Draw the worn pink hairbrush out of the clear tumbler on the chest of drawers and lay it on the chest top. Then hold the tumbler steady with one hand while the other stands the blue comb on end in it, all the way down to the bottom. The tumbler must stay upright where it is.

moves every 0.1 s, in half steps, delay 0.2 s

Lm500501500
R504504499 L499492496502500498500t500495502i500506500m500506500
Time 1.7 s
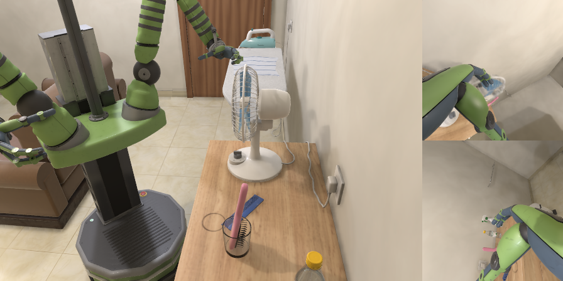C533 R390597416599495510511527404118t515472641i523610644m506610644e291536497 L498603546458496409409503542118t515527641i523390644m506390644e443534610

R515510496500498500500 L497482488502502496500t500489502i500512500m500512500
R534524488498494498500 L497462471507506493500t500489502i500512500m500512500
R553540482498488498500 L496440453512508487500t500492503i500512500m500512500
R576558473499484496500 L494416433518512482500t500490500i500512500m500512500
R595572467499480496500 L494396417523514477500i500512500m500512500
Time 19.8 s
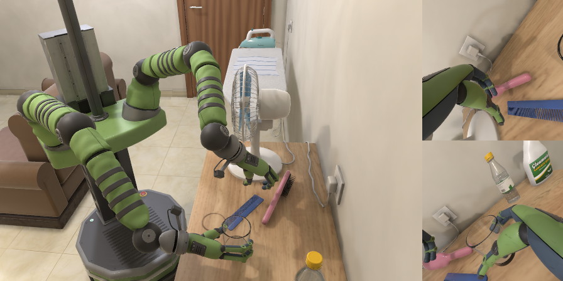C533 R505681400568541561566500425084t515491644i523589644m506590644e394613445 L523669441506593536402498521045t515489647i523429644m506430643e481589519

L486498514474462485500
L489500511474462479500
L489504507475464475500
L491506505475464475500
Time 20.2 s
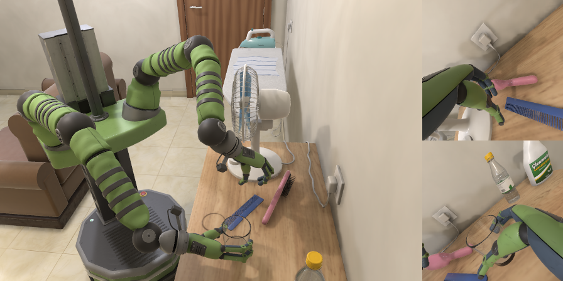C533 R505681400568541561566500425084t515491644i523589644m506590644e394613445 L520668443503597524400504500045t515489647i523429644m506430643e482585522

L491506505475464473500
L491506505475462473500
L489506505475462473500
L491506505475462473500
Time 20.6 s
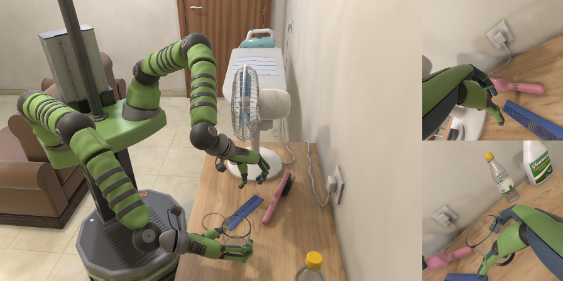C533 R505681400568541561566500425084t515491644i523588644m506590644e394613445 L520670443513598512403516479045t515489647i523429644m506430643e480583522

L490506503475464473500
L492508503475464473500
L492508503475464473500
L492508503475464473500
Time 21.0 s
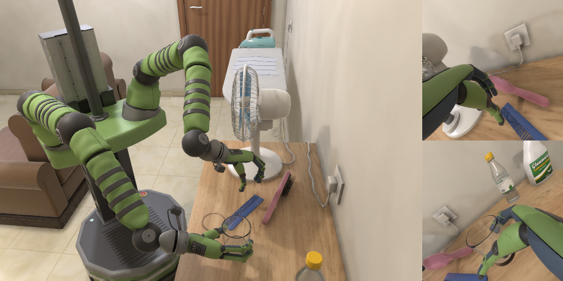C533 R505681400568541561566500425084t515491644i523589644m506590644e394613445 L519671443526596503413525458045t515489647i523429644m506430643e478584519

L490508503475464473500
L490510503475462473500
L490510503475462473500
L490508501475462473500
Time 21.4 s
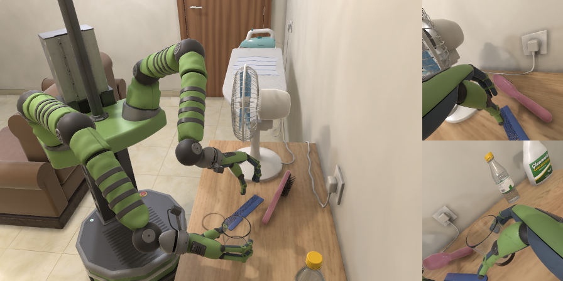C533 R505681400568541561566500425084t515491644i523588644m506590644e394613445 L519672443540592497427530439045t515489647i523429644m506430643e475586515

L490510501475464473500
L490508501475464473500
L490512501475464473500
L492514501475466475500
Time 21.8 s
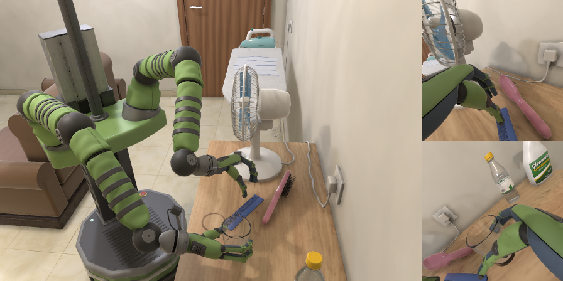C533 R505681400568541561566500425084t515491644i523588644m506590644e394613445 L518673442553584494445529422045t515489647i523429644m506430643e471590511

L494518501477468477500
L494524501482474482500
L494526501486478484500
L496526501
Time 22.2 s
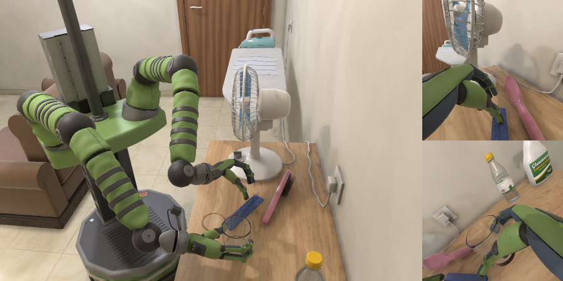C533 R505681400568541561566500425084t515491644i523588644m506590644e394613445 L518675442565576495464524410045t515489647i523429644m506430643e468596506

L498522502495492493500
L500514502
hold
hold
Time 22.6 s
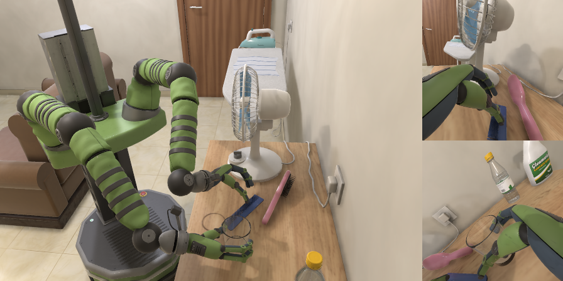C533 R505681400568541561566500425084t515491644i523589644m506590644e394613445 L518679442570571496473522406045t515489647i523429644m506430643e467602503

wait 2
L498502502
L500506502
L500510502
L500512502
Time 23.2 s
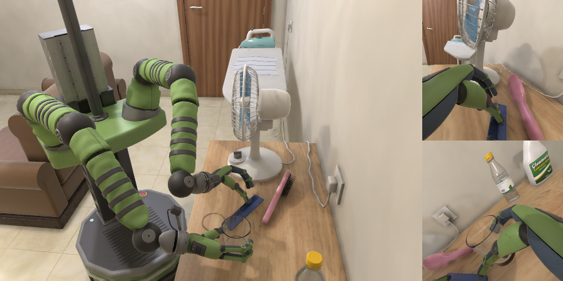C533 R505681400568541561566500425084t515491644i523589644m506590644e394613445 L518680442570571497473522406045t515489647i523429644m506430643e467603503

L500512502
L500512502
L500514502
L500514502
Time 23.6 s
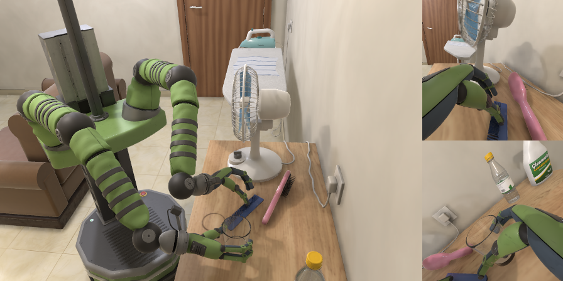C533 R505681400568541561566500425084t515491644i523588644m506590644e394613445 L518682442570571497473522406045t515489647i523429644m506430643e467604502

L498514502
L498514502
L498514502
L500514502
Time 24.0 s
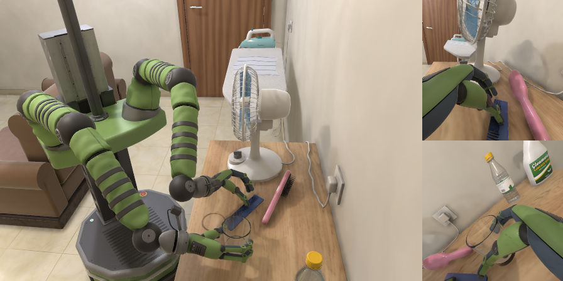C533 R505681400568541561566500425084t515491644i523588644m506590644e394613445 L518685442570571497473522406045t515489647i523429644m506430643e467606502

L500498502t499500499
L500496502t498500499
Lt497500499
Lt497500500
